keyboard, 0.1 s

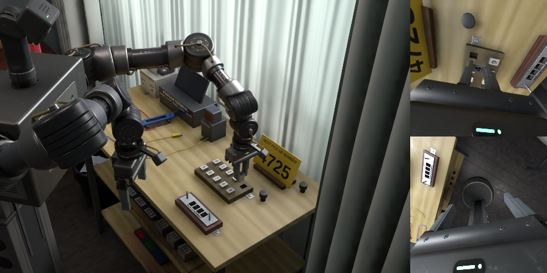R -180 832 912, 0 100 0, -22 0 -97, 110. L 127 1076 1264, 0 100 0, -80 0 -60, 25. Base. Camera 1164, 0 59 81, 100 0 0

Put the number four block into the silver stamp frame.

L> a20 r1 s11 x25
